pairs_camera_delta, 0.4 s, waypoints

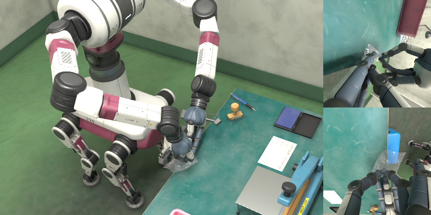R 81 184 1571, 26 61 75, -82 -27 50, 0, tips 0 2 141, 23 88 140, 0 17 149, -23 87 141. L 91 143 1607, -27 95 -17, -31 -25 -92, 0, tips 0 -22 142, 23 -10 156, 0 -32 158, -23 -9 156. Camera 1268, -12 -71 -69

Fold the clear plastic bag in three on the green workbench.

R: position x=+8 y=-2 z=-7 rotation rx=-0.4 ry=+0.3 rz=-1.0 thumb thumb_x=+0 thumb_y=+2 thumb_z=-1 index index_x=+0 index_y=-7 index_z=+4 middle middle_x=+0 middle_y=-24 middle_z=-11 ring ring_x=+0 ring_y=+3 ring_z=-2 | L: position x=+1 y=+1 z=+1 rotation rx=+0.2 ry=+0.0 rz=+0.0 thumb thumb_x=+0 thumb_y=-13 thumb_z=-9 index index_x=+0 index_y=+1 index_z=+0 middle middle_x=+0 middle_y=+46 middle_z=-12 ring ring_x=+0 ring_y=+0 ring_z=+0
